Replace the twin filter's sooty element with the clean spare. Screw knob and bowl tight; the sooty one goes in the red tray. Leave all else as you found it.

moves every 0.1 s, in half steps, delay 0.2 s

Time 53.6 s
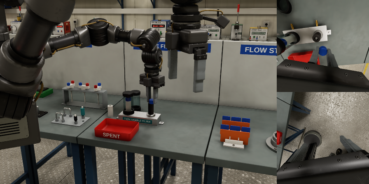C518 R527549418500600500535500406110e470483390 L515618571500600500575500434025e457536586

L505594432500556500500
L504594455499550498500
L502576479499536498500
L501554494499524498500
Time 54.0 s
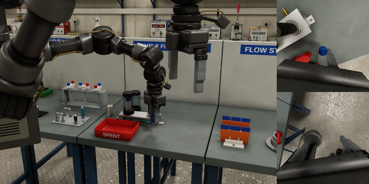C518 R527549418500600500535500406110e470483390 L517635555500600500545500411025e462544576

L500530500500512500500
L497518500
L500506500
hold
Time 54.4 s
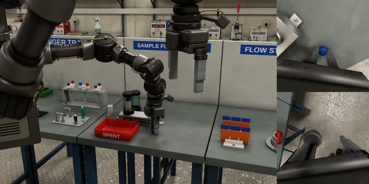C518 R527549419500600500535500406110e470483390 L517645553500600500530500405025e464552574

hold
hold
L500502500500500500511
hold
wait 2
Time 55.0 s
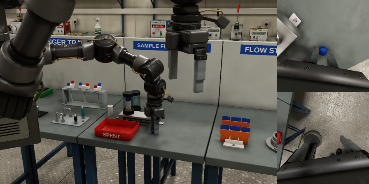C518 R527549418500600500535500406110e470483390 L517645553500600500531500405025e464552573

hold
L498498501
L500484503500500500510
L499460506e496468508
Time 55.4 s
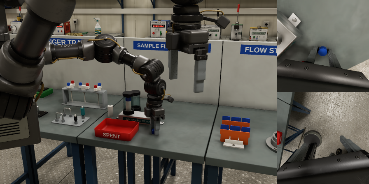C518 R527549418500600500535500406110e470483390 L517646553500600500531500405036e464552573

L498434514e491446514
L497418530
L495408548
L493404565
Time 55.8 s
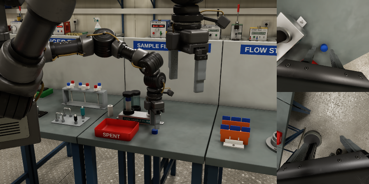C518 R527549418500600500535500406110e471483390 L517636555500600500531500405046e463547575

L491412576
L491424579
L493444575
L495464571
